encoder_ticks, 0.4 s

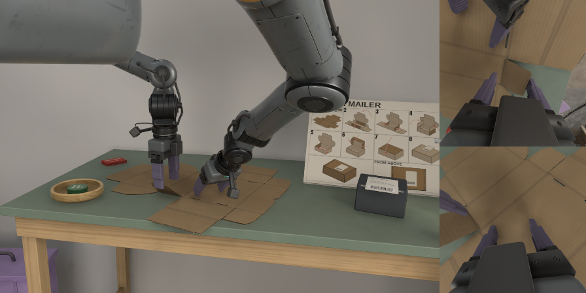R joints 60 10 -97 57 -22 -3 67, 601 84 21, 34 59 -73, 87 -50 0, 70. L joints 78 28 -106 83 -66 -10 59, 511 170 57, 5 1 -100, -100 -9 -5, 66. Torso joints 617. Base. Camera -244 -423 376, 85 48 -23, 49 -87 2
2733,2162,950,2700,1792,2011,2805,70,2933,2367,844,2988,1296,1930,2723,66,617,0,0,2048

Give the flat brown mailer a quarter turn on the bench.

2727,2155,943,2691,1789,2011,2803,70,2940,2343,851,2922,1274,1984,2692,26,616,0,0,2048
